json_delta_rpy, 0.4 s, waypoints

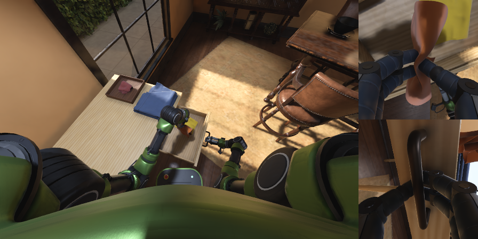R 394 -215 724, 33 91 -25, 9 24 97, 0, tips 0 -4 142, 12 1 143, -12 2 143. L 438 -23 923, 6 -4 -100, 66 -75 7, 0, tips 0 8 143, 12 -8 145, -12 -7 145. Base. Head 0 62. Camera 98 -1 1625, 47 0 -88, 0 -100 0

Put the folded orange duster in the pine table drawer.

{"right": {"position": {"x": -0.4, "y": -1.3, "z": 1.4}, "rotation": {"roll": -0.1, "pitch": 0.0, "yaw": 0.0}, "thumb": {"thumb_x": 0.0, "thumb_y": 15.4, "thumb_z": -8.8}, "index": {"index_x": 0.0, "index_y": -8.5, "index_z": -5.0}, "middle": {"middle_x": 0.0, "middle_y": -9.0, "middle_z": -5.2}}, "left": {"position": {"x": 1.9, "y": -10.7, "z": -4.6}, "rotation": {"roll": -0.2, "pitch": 0.2, "yaw": -0.4}, "thumb": {"thumb_x": 0.0, "thumb_y": -7.8, "thumb_z": -4.1}, "index": {"index_x": 0.0, "index_y": 6.7, "index_z": -2.9}, "middle": {"middle_x": 0.0, "middle_y": 6.7, "middle_z": -3.0}}, "base": {"forward": -0.1, "left": 0.0, "turn_left": 0.0}}
